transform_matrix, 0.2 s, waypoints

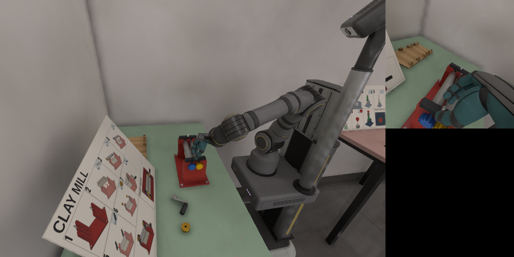R 434 101 137, 37 -3 -93, -1 -100 2, 23, tips 13 21 105, 18 57 105, 4 57 105. Base. Camera 567 614 536, -19 -85 -48, -98 19 5
matrix: 0.930 -0.014 0.367 0.434 -0.004 -1.000 -0.027 0.101 0.367 0.024 -0.930 0.137; gripper: 0.023; thumb: 0.013 0.021 0.105; index: 0.018 0.057 0.105; middle: 0.004 0.057 0.105
base: 0.000 0.000 0.000

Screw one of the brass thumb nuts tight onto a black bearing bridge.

matrix: 0.929 -0.002 0.369 0.435 0.008 -1.000 -0.026 0.100 0.369 0.027 -0.929 0.140; gripper: 0.028; thumb: 0.013 0.013 0.105; index: 0.016 0.067 0.107; middle: 0.004 0.049 0.098
base: 0.000 0.001 0.000
